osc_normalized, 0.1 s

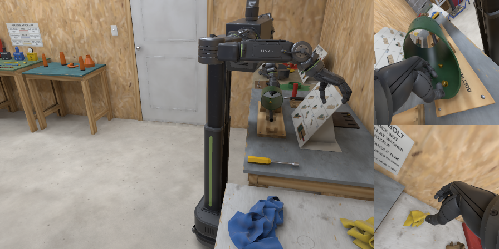R 461 -436 1252, 21 0 -98, 98 1 21, 45, tips 12 11 105, 18 67 105, 3 68 105, -11 68 102, -23 70 92. L 132 345 965, 0 0 -100, -42 91 0, 8, tips 15 -25 91, 15 -54 91, 5 -37 62, -8 -33 56, -18 -33 50. Base. Camera 409 -1439 1595, -41 80 -43, 90 44 -3

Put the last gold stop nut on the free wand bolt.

[-0.002, 0.000, 0.001, 0.000, 0.000, 0.000, -0.10, 0.000, 0.000, 0.000, 0.000, 0.000, 0.000, 0.000, 0.000, 0.000, 0.000, 0.000, 0.000, 0.000, 0.000, 0.000, -0.001, -0.001, 0.002, -0.002, 0.000, 0.017, 0.80, 0.000, 0.000, 0.000, 0.000, 0.000, 0.000, 0.000, 0.000, 0.000, 0.000, 0.000, 0.000, 0.000, 0.000, 0.000, 0.000, 0.000, 0.000]
